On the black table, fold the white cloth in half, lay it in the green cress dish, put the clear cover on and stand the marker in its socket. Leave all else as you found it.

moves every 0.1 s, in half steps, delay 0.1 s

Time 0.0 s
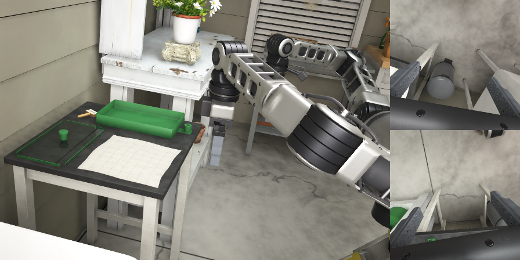C524 R570608531500600500491500400110e636566558 L523599441500600500491500400110e554556377

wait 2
R500500500498502501500
R500502500496504502500
R502506499494506500500
R504508498492508501500e505514502
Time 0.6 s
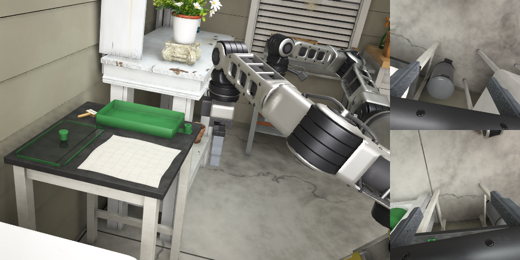C524 R570608531499600497488497401110e636568558 L523599441500600500491500400110e554556377

R503508497490508502500
R501508493488510503500
R498512490486510502500e500534506
R496514486486510502500e500536506
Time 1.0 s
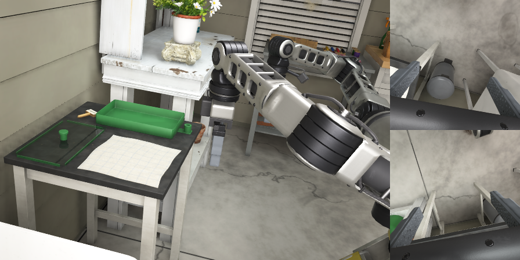C524 R570610529497599489481488402110e637575560 L523599441500600500491500400110e554556376

R494514481483510501500e499542507
R491514473481510501500e490546506
R488514466480508500500e484554503
R485510459480504500500e473552503 Le500500500
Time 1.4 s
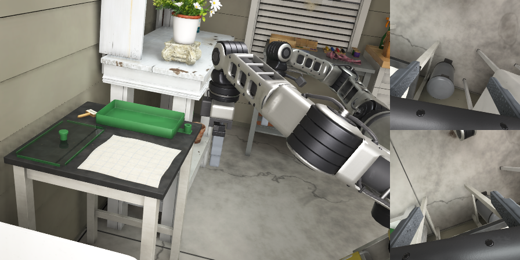C524 R568613524495597476475475406110e635584561 L523599441500600500491500400110e554556376

R482508453480502500500e465548499
R478504447482500499500e454542498
R479502439483498496500e448540494
R477494434486494497500e440532491
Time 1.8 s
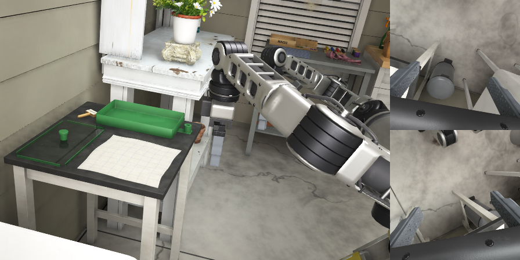C524 R563614511497592462474462411110e625594560 L523599441500600500491500400110e554556377

R479490431490492498500e431522486
R479486429495490498500e428512485
R482484427497488497500e427500481
R486480430501488497500e428490478
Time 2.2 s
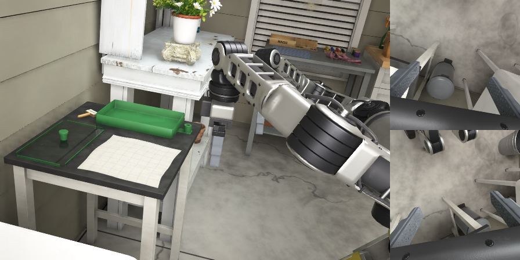C524 R560612498502591459480460411110e610597557 L523599441500600500491500400110e554556377

R491478432506488500500e432480477
R493478436511488500500e433472474
R497480441513488501500e435462469
R499480446515490500500e441456468
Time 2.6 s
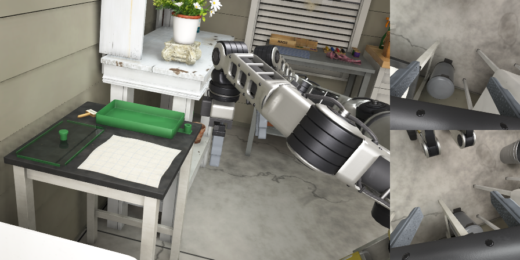C524 R558607484506594466488467406110e595591551 L523599441500600500491500400110e554556377

R502482454518492501500e450450469 Le500498500
R503484462520494502500e456448467
R504486468521496504500e463452468
R504486472519496505500e473448472
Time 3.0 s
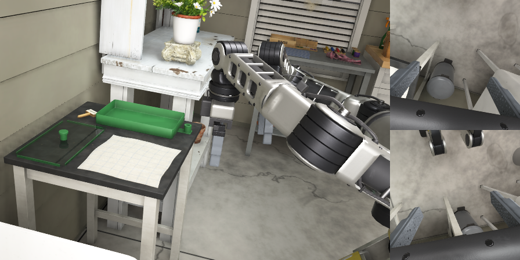C524 R559604475505598481493481402110e585580544 L523599441500600500491500400110e554555376

R501488478518498506500e479448472
R501490482518500506500e483456475
R504492488515500505500e485464476
R502494490512500504500e490470480
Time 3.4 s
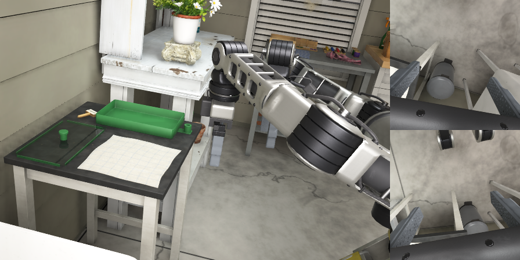C524 R559602471502600494494494400110e582571539 L523599441500600500491500400110e554555377

R501494493510500504500e494474485
R500496496508500503500
hold
R500500500502500499500
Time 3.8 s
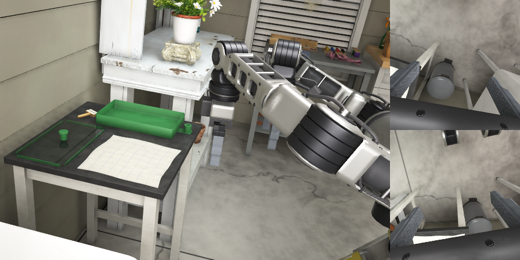C524 R559601470500600500494500400110e580567536 L523599441500600500491500400110e554555376

hold
hold
R497504488500500500486e500486494 L495506493500500500486
R495512472500500500473e495476483 L489512485500500500473
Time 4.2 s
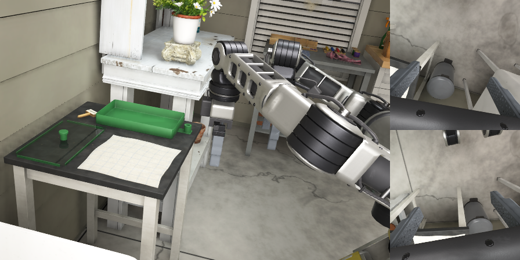C524 R559601470500600500494500400108e580566536 L523600441500600500491500400102e554556376

R491520447e476482464 L482522473500498500500
R488528425500498500486e457494444 L475530465500498500486
R484536405e447498425 L465538454500498500500
R481540393498498501487e447498410 L462544446500496500487
